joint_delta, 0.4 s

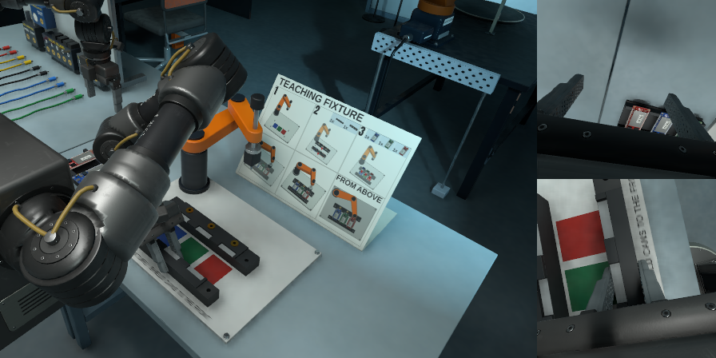R joints 112 -10 -122 134 -69 16 137, 307 -164 19, -4 -50 -87, -100 6 0, 32. L joints 114 42 -111 98 -84 17 144, 533 341 122, 0 0 -100, 0 -100 0, 110. Torso joints 681. Base. Camera -106 -649 758, 66 42 -62, 60 -79 10

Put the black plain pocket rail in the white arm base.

R496500498498499497499487 B500500500
